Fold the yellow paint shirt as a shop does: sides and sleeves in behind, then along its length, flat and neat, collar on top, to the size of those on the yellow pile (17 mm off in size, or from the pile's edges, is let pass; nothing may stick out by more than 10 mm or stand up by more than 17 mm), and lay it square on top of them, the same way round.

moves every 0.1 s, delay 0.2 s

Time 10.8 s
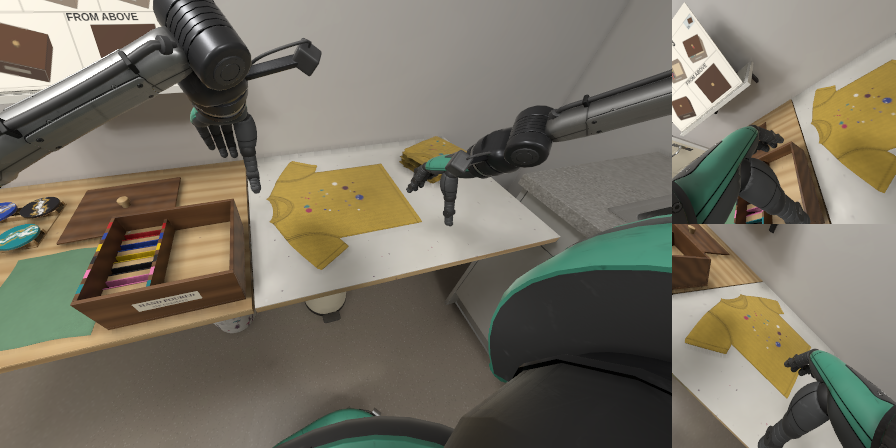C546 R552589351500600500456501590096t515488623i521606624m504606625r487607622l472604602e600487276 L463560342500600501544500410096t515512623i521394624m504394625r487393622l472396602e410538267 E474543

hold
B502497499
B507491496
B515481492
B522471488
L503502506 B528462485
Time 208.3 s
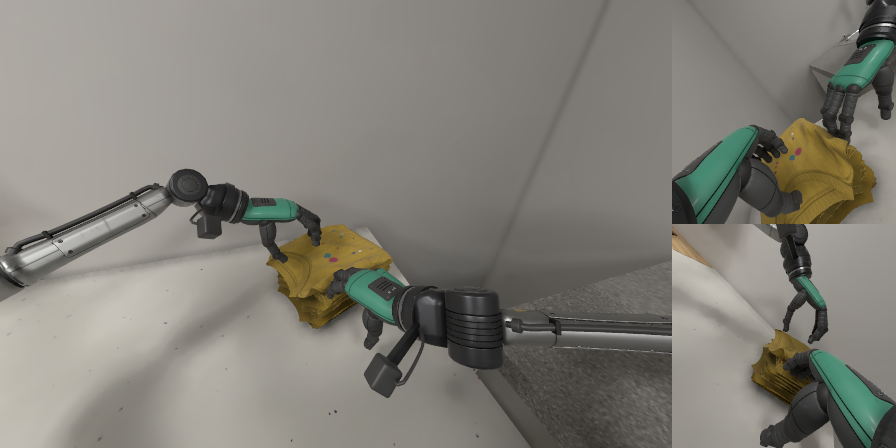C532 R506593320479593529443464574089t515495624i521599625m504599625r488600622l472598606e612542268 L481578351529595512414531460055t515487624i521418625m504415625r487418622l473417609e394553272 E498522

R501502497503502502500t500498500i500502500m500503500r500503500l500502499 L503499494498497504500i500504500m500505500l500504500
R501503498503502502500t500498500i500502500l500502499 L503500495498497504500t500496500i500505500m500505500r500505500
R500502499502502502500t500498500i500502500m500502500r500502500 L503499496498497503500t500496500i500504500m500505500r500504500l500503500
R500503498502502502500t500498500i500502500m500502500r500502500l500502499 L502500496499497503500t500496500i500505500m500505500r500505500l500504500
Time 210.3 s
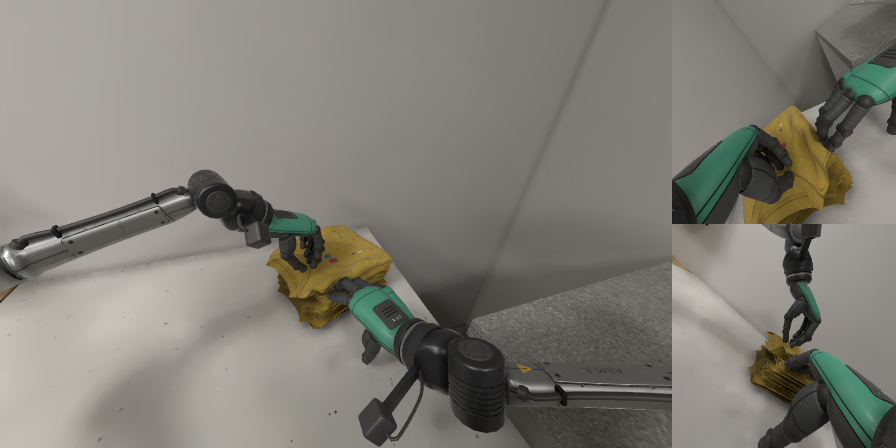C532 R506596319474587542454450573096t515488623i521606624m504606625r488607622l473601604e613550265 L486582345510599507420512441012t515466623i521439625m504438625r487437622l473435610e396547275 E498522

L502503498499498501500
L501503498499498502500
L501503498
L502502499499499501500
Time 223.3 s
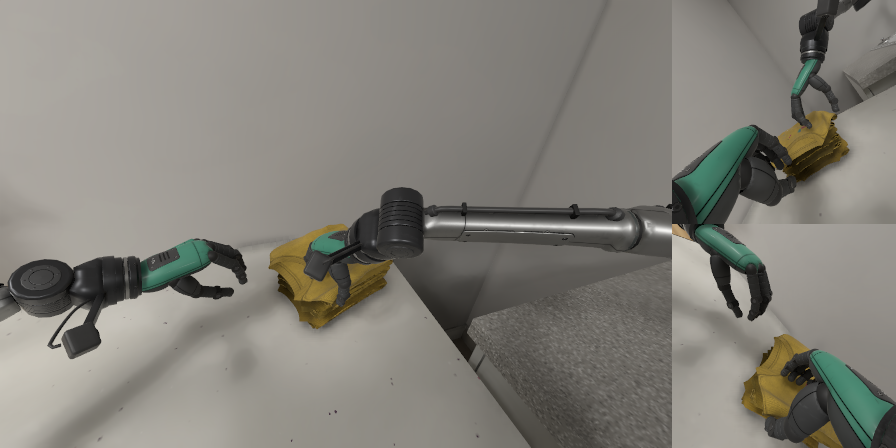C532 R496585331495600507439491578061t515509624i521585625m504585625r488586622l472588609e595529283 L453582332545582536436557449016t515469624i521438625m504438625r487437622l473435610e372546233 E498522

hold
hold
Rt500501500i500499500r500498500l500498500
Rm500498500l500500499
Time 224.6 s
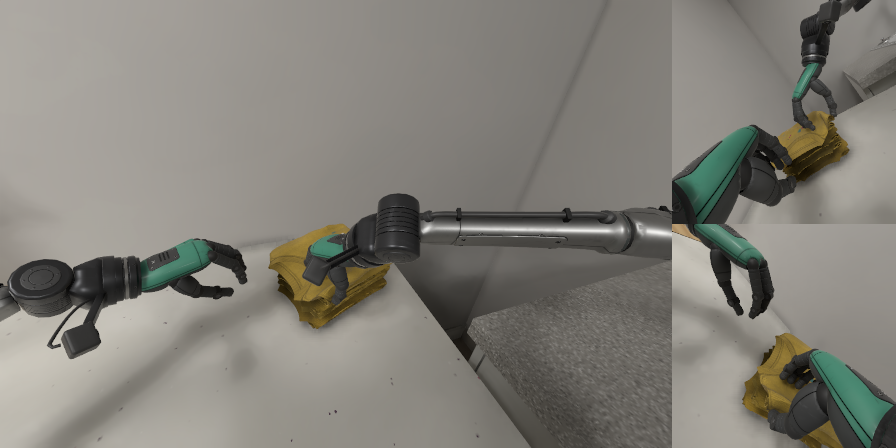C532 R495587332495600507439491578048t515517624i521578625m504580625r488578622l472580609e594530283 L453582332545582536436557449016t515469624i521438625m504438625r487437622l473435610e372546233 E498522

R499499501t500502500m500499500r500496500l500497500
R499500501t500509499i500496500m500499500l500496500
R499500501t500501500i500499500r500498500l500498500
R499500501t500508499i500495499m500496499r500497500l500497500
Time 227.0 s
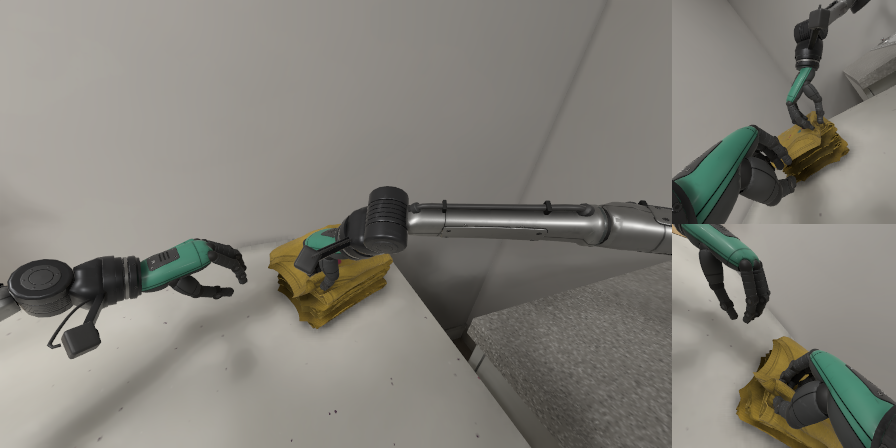C532 R493586335495600507439491578006t516540622i521559624m504563625r487560622l472562609e591530285 L453582332545582536436557449016t515469624i521438625m504438626r487437622l473435610e372546233 E498522

Rt500497501
Rt500497501i500501500m500500501l500498500
Rt500497501r500499500
hold
Rt499498501
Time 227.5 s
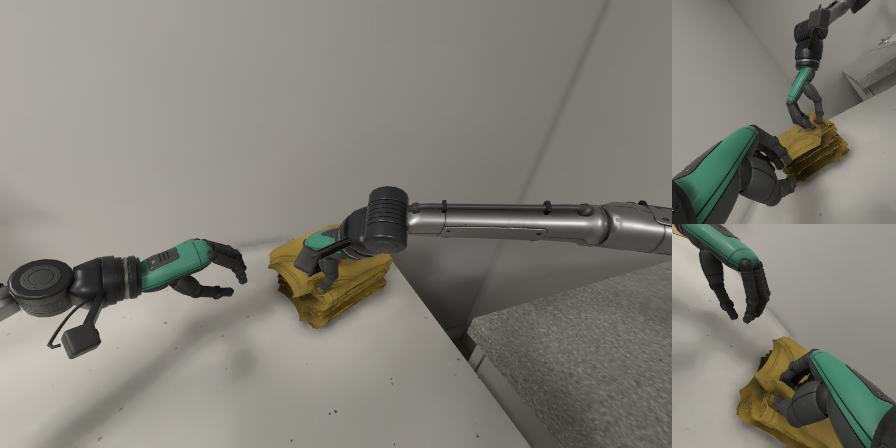C532 R493586335495600507439491578009t516537623i521559625m504562625r487558622l472559609e591530285 L453582332545582536436557449016t515469624i521438625m504438625r487437622l473435610e372546233 E498522

Rr500499500
hold
Ri500500501l500499500
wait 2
Rt501505499i500497499m500498500r500499500
Rt501508498i500496499l500499500
Ri500496499m500497499
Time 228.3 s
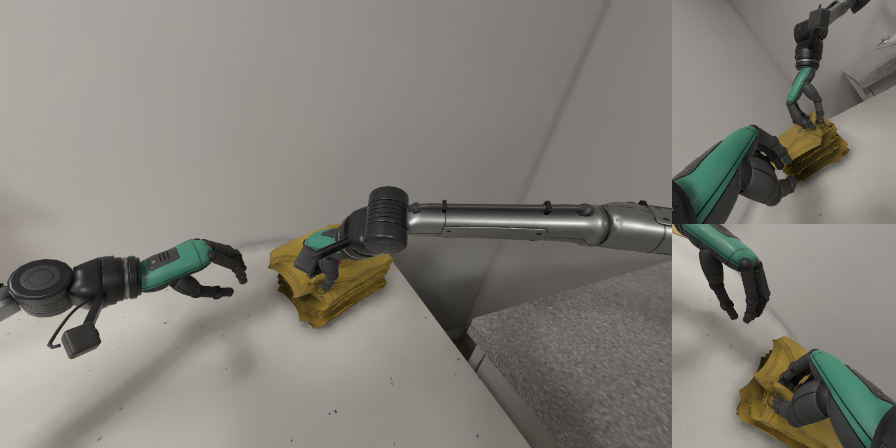C532 R493586335495600507439491578007t515537624i521558625m504561625r487556622l472558609e591530285 L453582332545582536436557449016t515469624i521438625m504438625r487437622l473435610e372546233 E498522

Rt500503499r500499500
R500499500501500501500t500501500i500499500m500499500l500499500
R499498500502500502500t500499500r500499500
R499498500503500503500
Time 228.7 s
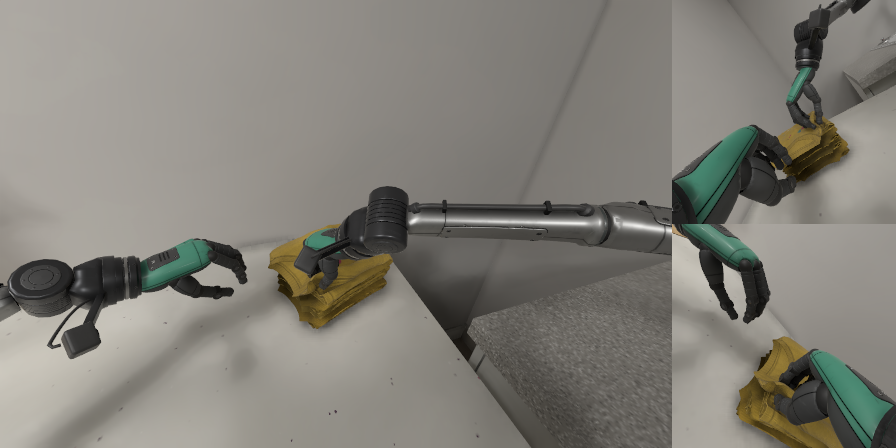C532 R493586335494600507439491578004t515539623i521557625m504560625r487555622l472557609e591530285 L453582332545582536436557449016t515469624i521438625m504438625r487437622l473435610e372546233 E498522

R500498500504500503500t500499500r500499500
R500497501505500503500
R500497501505500504500i500501500
R499497501505500504500t500499500
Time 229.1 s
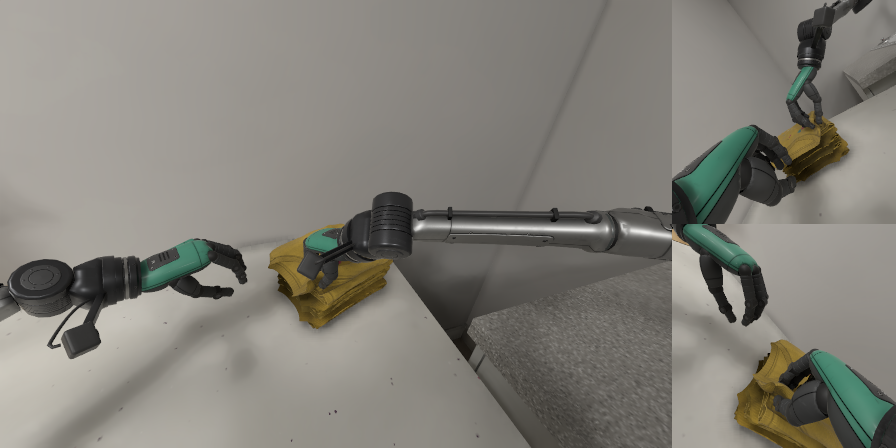C532 R492586336490599512439484578005t515538623i521557625m504559625r487554622l472556609e593531284 L453582332545582536436557449016t515469624i521438625m504438625r487437622l473435610e372546233 E498522

R500498500506500504500
R500498500506500505500
R500498500506500505500
R500498499507500505500
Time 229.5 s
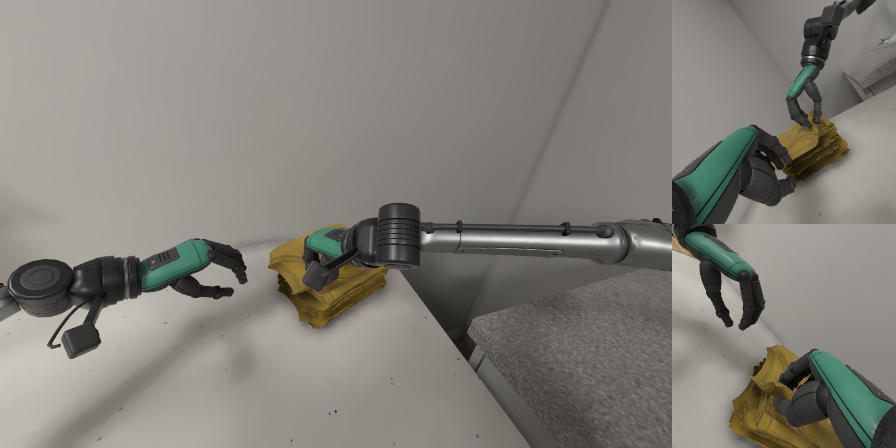C532 R492584336483596521441473576007t515537624i521558625m504559625r487554622l472556609e596534283 L453582332545582536436557449016t515469624i521438625m504438625r487437622l473435610e372546233 E498522

R500499499508500506500e507509495
R500500499508500507500
R501501499508500507500
R501501499509500507500 L500500500
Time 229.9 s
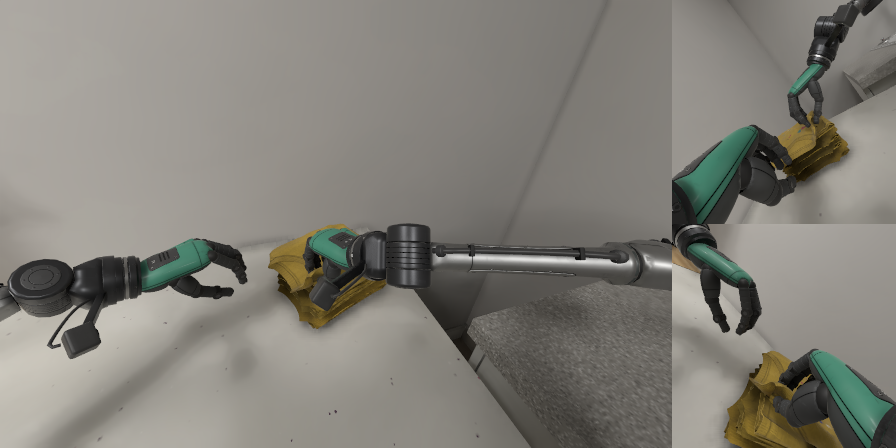C532 R492584336476592530443462573007t515536624i521558625m504559625r487554622l472556609e599538281 L453582332545582536436557449016t515469624i521438625m504438626r487437622l473435610e372546233 E498522

R501500500509500507500
R500500499509500507500
R501501499509500507500
R501501499509500507500
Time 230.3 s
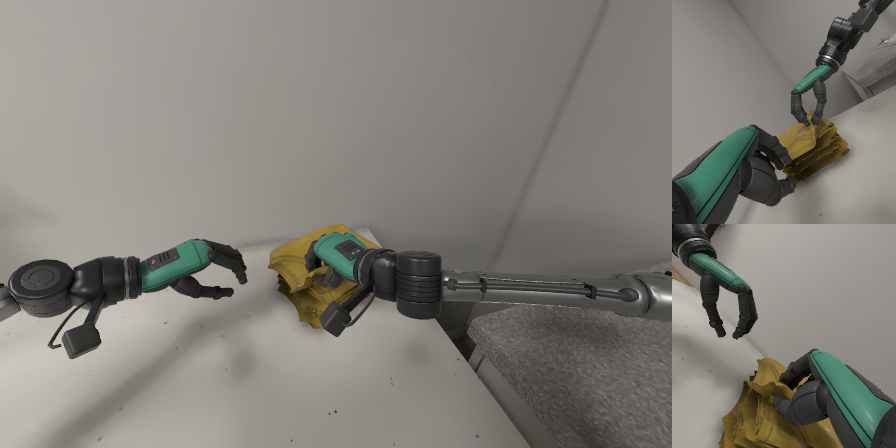C532 R492584337468585541447448567007t515536624i521558625m504559625r487554622l472556609e602545278 L453583332545582536436557449016t515469624i521438625m504438626r487437622l473435610e372547233 E498522

R501501499508500506500
R501501500508500506500
R500501500508500506500
R500501500507500506500
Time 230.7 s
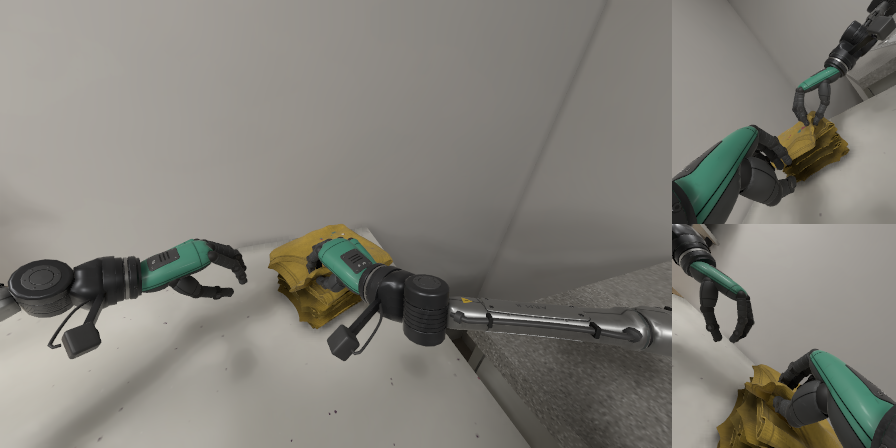C532 R492584337461577551453436560007t515536624i521558625m504559625r487554622l472556609e604553274 L453583332545582536436557449016t515469624i521438625m504438626r487437622l473435610e372547233 E498522

R500501499506500506500
R501501499506500505500
R501501500506500504500
R501501500505500504500
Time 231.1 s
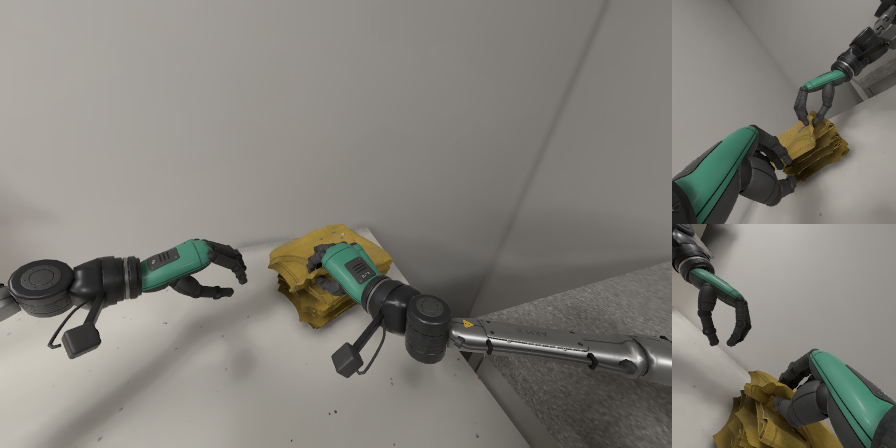C532 R491584337455568558458427554007t515536624i521558625m504559625r487554622l472556609e605560271 L453583332545582536436557449016t515469624i521438625m504438625r487437622l473435610e372547233 E498522

R500500499505500504500
R500500499
hold
hold
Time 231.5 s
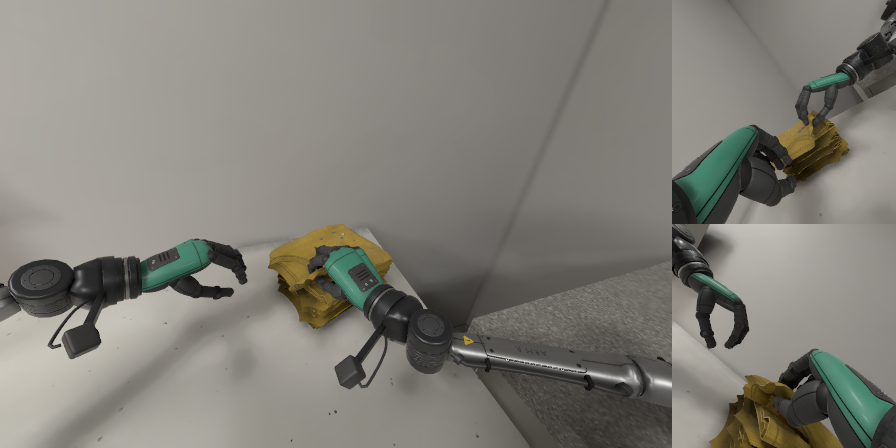C532 R491584337452562562462422549007t515536624i521558625m504559625r487554622l472556609e605564269 L453583332545582536436557449016t515469624i521438625m504438625r487437622l473435610e372547233 E498522

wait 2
R500501499
hold
R501501499
R501501499501500501500e501499500
R501502499
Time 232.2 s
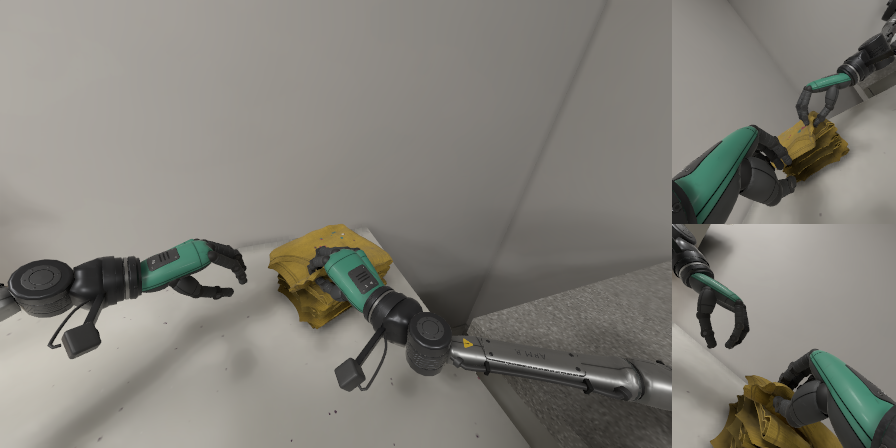C532 R491584337452562562462422549007t515536624i521558625m504559625r487554622l472556609e605564269 L453583332545582536436557449016t515469624i521438625m504438626r487437622l473435610e372547233 E498522

R501502499
R501502499
R501501498
R502501498
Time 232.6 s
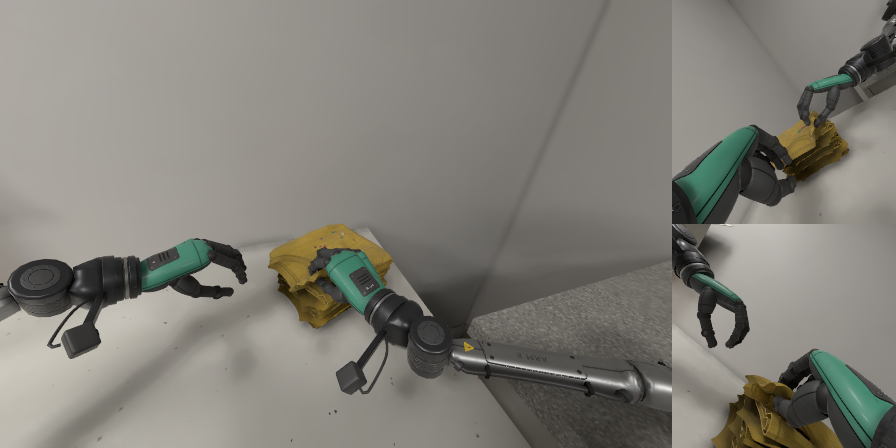C532 R492585336451561562462421548007t515536624i521558625m504559625r487554622l472556609e605564269 L453582332545582536436557449016t515469624i521438625m504438626r487437622l473435610e372546233 E498522

R502501497
R502501497
hold
R502500498
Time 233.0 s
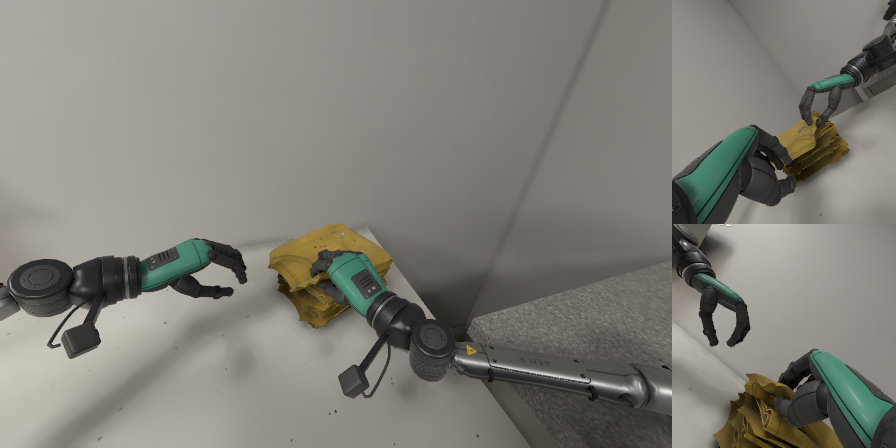C532 R493586335451561562462421548007t515536624i521558625m504559625r487554622l472556609e606564268 L453582332545582536436557449016t515469624i521438625m504438626r487437622l473435610e372546233 E498522

R502500498
R502501497
R502500498
R502500498
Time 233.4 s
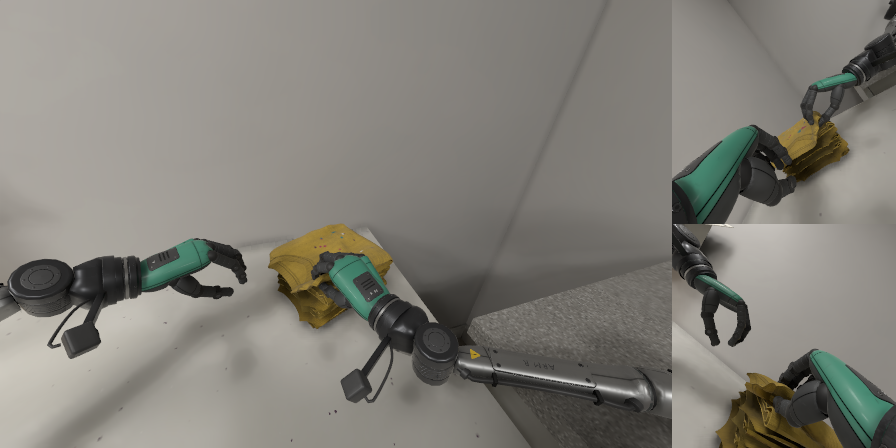C532 R493586334451561562462421548007t515536624i521558625m504559625r487554622l472556609e607564267 L453582332545582536436557449016t515469624i521438625m504438625r487437622l473435610e372546233 E498522

R502500498
R501500497
R501500498
hold
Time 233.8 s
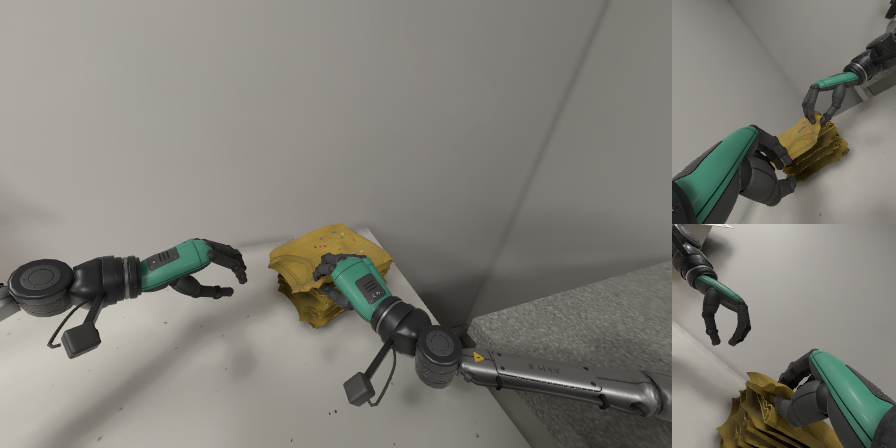C532 R494586333451561562462421548007t515536624i521558625m504559625r487554622l472556609e607564266 L453582332545582536436557449016t515469624i521438625m504438625r487437622l473435610e372546233 E498522

hold
hold
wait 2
R500499500497500498500
R501498500494499496500
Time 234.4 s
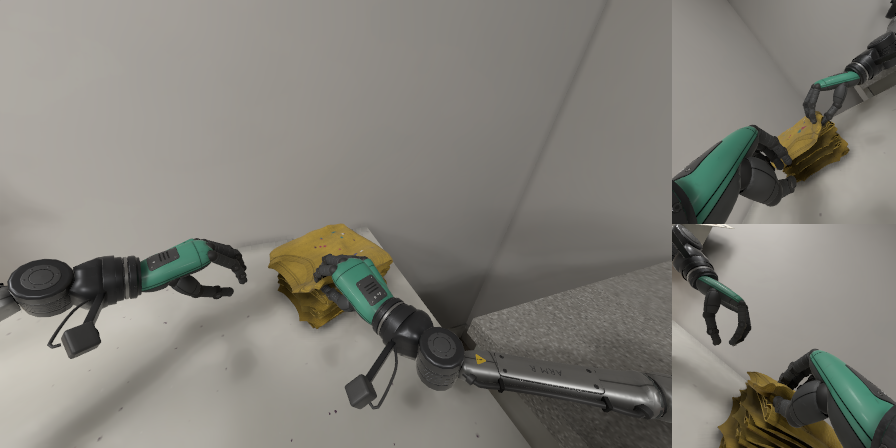C532 R494586333451561562462421548007t515536624i521558625m504559625r487554622l472556609e608564266 L453582332545582536436557449016t515469624i521438625m504438625r487437622l473435610e372546233 E498522

R501498500493499494500r500501500l500501500
R501498499493500494500t500498501i500501500m500501500r500504500l500504500
R500498499494500494500t500497501i500502500r500506500l500506500
R500498500494500495500r500505500
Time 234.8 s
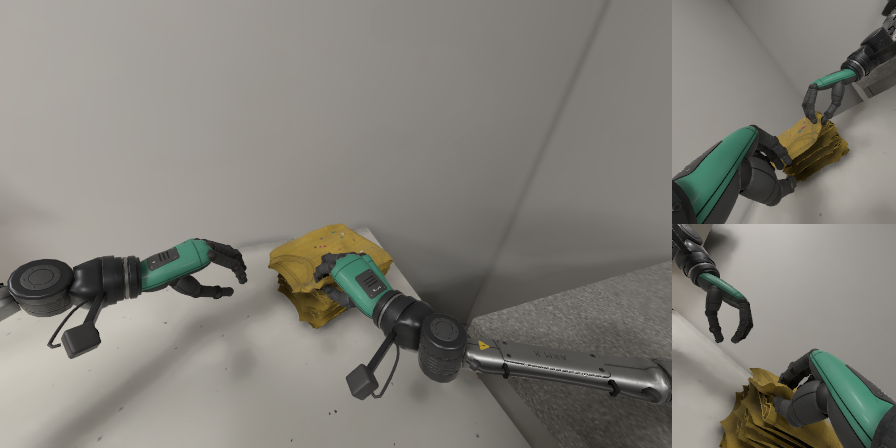C532 R495586333455570556457428555008t515536624i521558625m504559625r487555622l472558609e608559268 L453582332545582536436557449016t515469624i521438625m504438625r487437622l473435610e372546233 E498522

R500499500493500495500r500503500
R500499500493500495500t500499500r500502500l500502500
R500498500493500494500
R500499500493500494500t500499500i500501500m500501500
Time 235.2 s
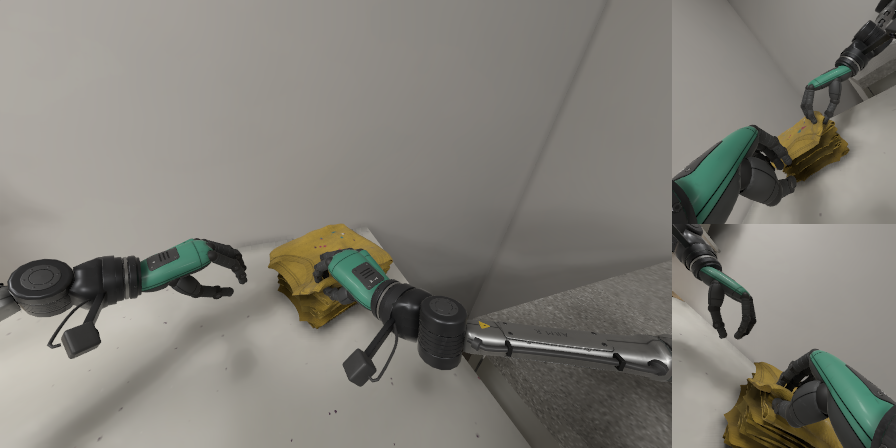C532 R495586333460577549452437561011t515534624i521560625m504560625r487561622l472563609e607554271 L453582332545582536436557449016t515469624i521438625m504438625r487437622l473435610e372546233 E498522

R500499500493500494500
R500499500493500494500t500499500i500501500m500501500r500501500
R500498499492500494500
R500499499492500494500t500499500i500501500m500501500r500501500l501501500
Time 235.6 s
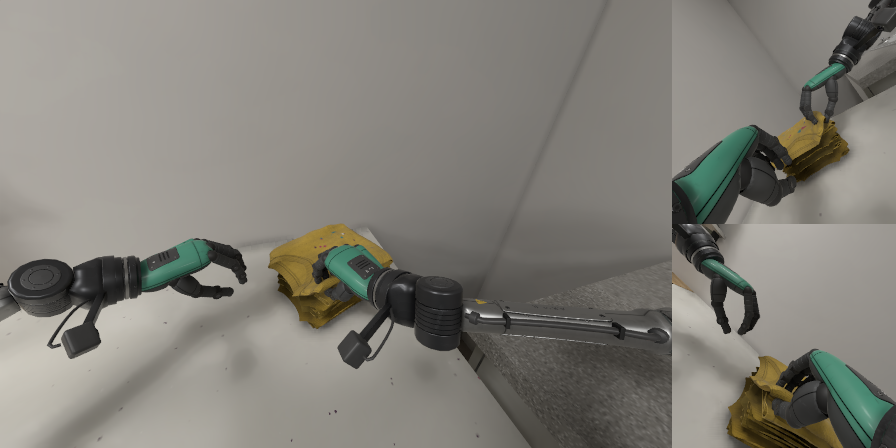C532 R495586332468586540447449567013t515533624i521561625m504561625r487562622l472564609e606548274 L453582332545582536436557449016t515469624i521438625m504438626r487437622l473435610e372546233 E498522

R500499499493500494500t500499500e494482507
R501499500493500494500t500498500i500502500m500502500r500501500l500502500
R501499499493500495500m500501500
R500500499494500495500t500498500i500502500m500502500r500502500l500502500
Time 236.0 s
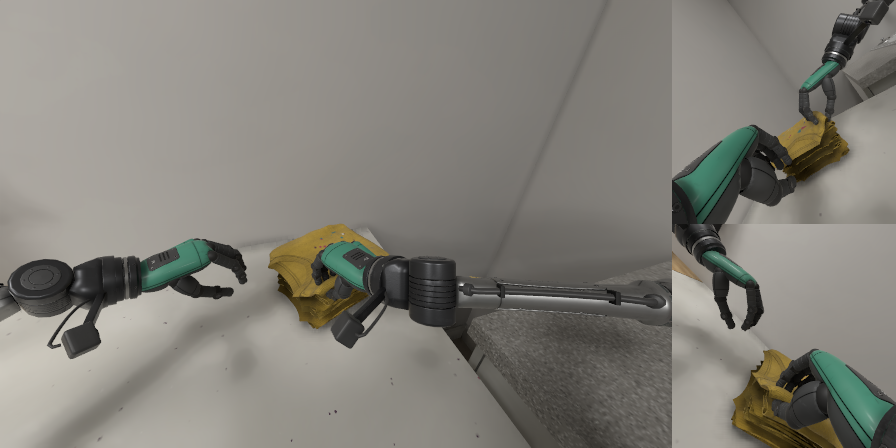C532 R496586332476592531443461572016t515531624i521563625m504563625r487563622l472565609e604541277 L453583332545582536436557449016t515469624i521438625m504438625r487437622l473435610e372547233 E498522

R501500499495500496500
R501500499495500496500t500498500i500502500m500502500r500502500l500502500
R501500498495500496500
R501500498496500497500t500498500i500502500m500502500r500503500l500502500
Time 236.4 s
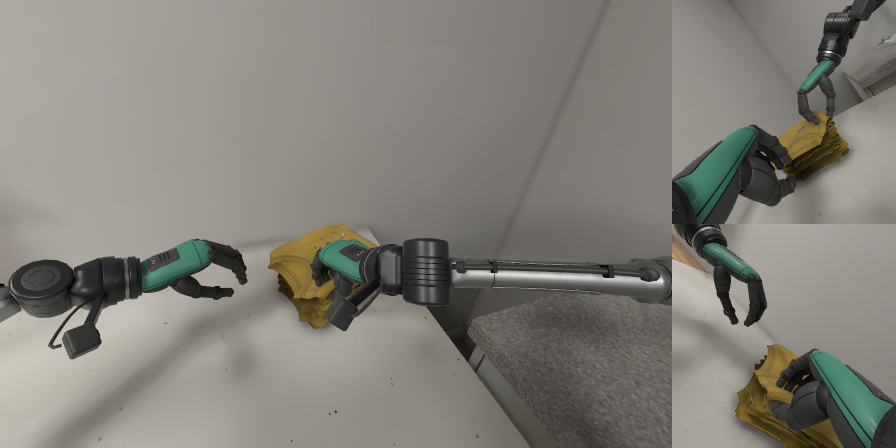C532 R496587331481595523441470575021t515529624i521565625m504565625r487565622l472567609e602537278 L453583332545582536436557449016t515469624i521438625m504438626r487437622l473435610e372547233 E498522

R501500498497500498500r500502500
R502501498498500498500t500497500i500502500m500502500r500503500l500503500
R502501498i500502500m500502500
R502501498499500499500i500502500m500502500r500502500l500502500
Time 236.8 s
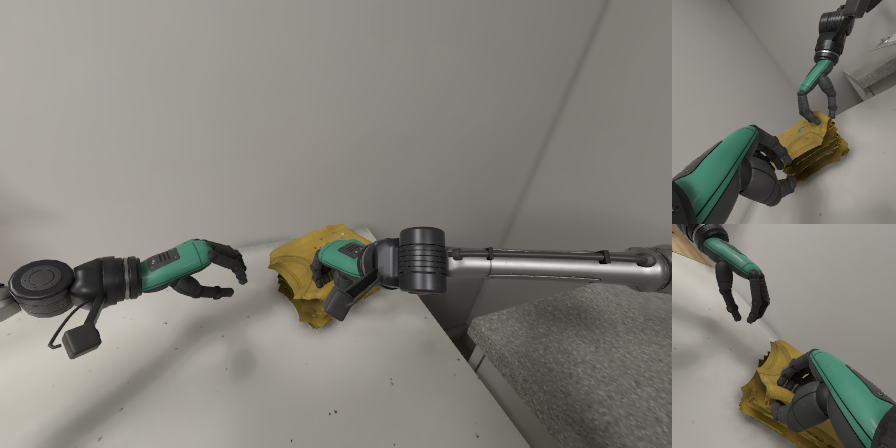C532 R497587330484597520440475576024t515527624i521566625m504567625r487567622l472569609e601535279 L453583332545582536436557449016t515469624i521438625m504438625r487437622l473435610e372547233 E498522

R501501498t500497500i500503500m500503500r500503500l500503500
R501501498m500502500
hold
hold
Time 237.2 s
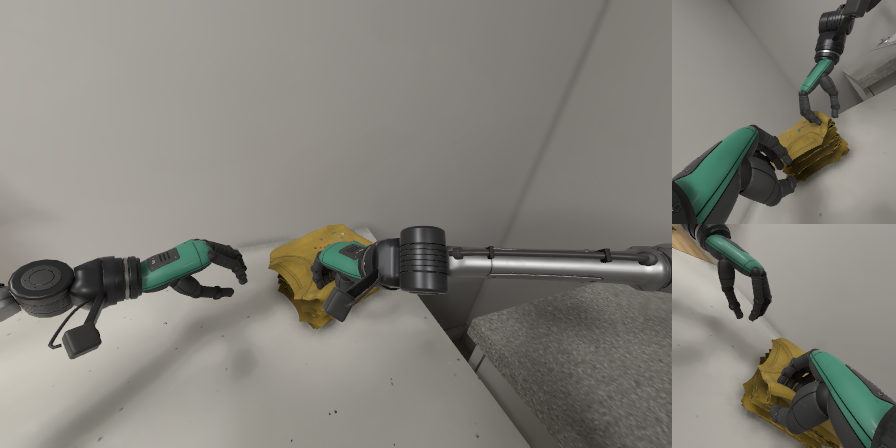C532 R497588329485597519440476576031t515524624i521570625m504570625r487571622l472573609e601535279 L453583332545582536436557449016t515469624i521438625m504438626r487437622l473435610e372547233 E498522

hold
R500501500
R500503500
R500505500
R500506500
R500506500
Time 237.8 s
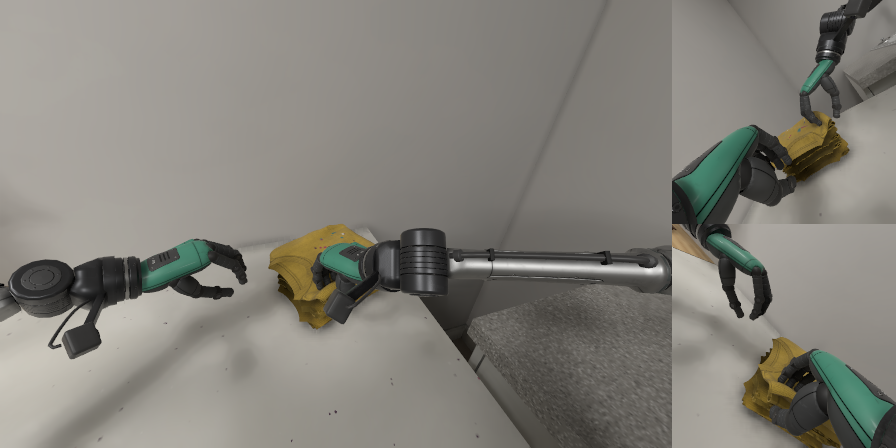C532 R497589329485597519440476576032t514523624i521570625m504571625r487571622l472573609e601536279 L453583332545582536436557449016t515469624i521438625m504438625r487437622l473435610e372547233 E498522

R501506500
R501506500
R500506500r500499500
R500505500
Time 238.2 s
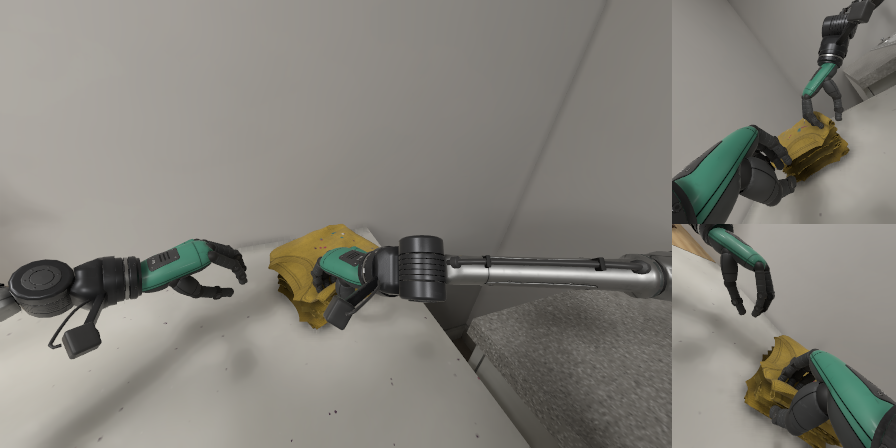C532 R497591330485597519440476576032t514523624i521570625m504570625r487571622l472573609e601537279 L453583332545582536436557449016t515469624i521438625m504438625r487437622l473435610e372547233 E498522

R500505500r500499499
R501505499
R501505500
R501506500m500500501
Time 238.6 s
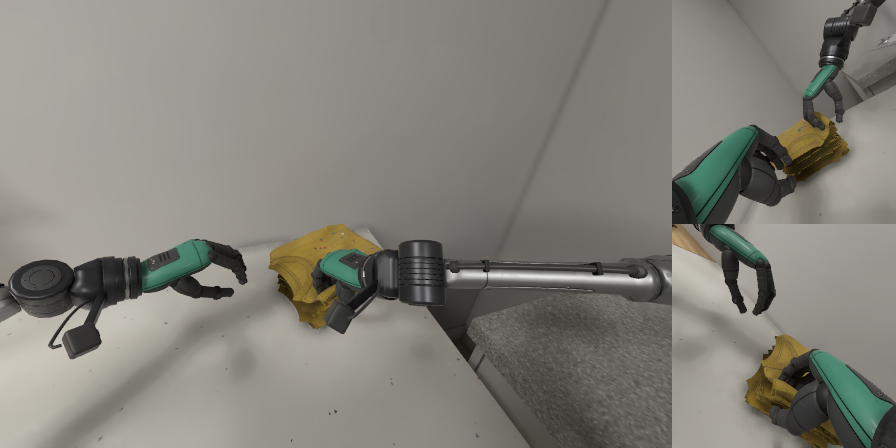C532 R497592330484597520440475576032t514523624i521570625m504570625r487570621l472573609e601538279 L453583332545582536436557449016t515469624i521438625m504438626r487437622l473435610e372547234 E498522

Ri499501501
hold
R500506500r501500501
hold
R501507500i500501500m500500501
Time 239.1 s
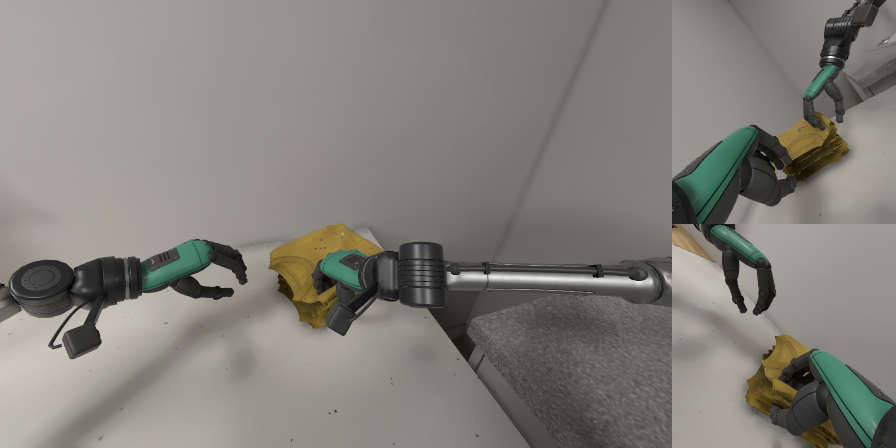C532 R497592330484597520440474575032t514523624i520570626m504571625r488571622l472573609e601538279 L453583332545582536436557449016t515469624i521438625m504438625r487437622l473435610e372547234 E498522

hold
Ri501501500
Rr499500500
Rm500500502
hold
R500504500r500500499
R500499500
R500494500
